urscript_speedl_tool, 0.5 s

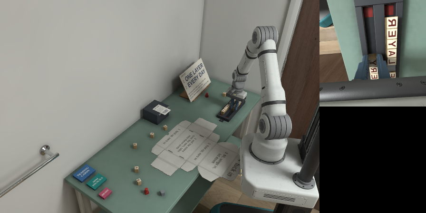R 464 1087 1481, 0 100 -1, -81 1 59, 17. Base. Camera 1123, 0 59 81, 100 -1 0

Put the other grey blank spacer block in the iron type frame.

speedl(in_tool([0.001, 0.001, -0.013, 0.00, -0.01, 0.00]), a=5)
rq_move(184)
set_base([0.000, 0.000, 0.000])
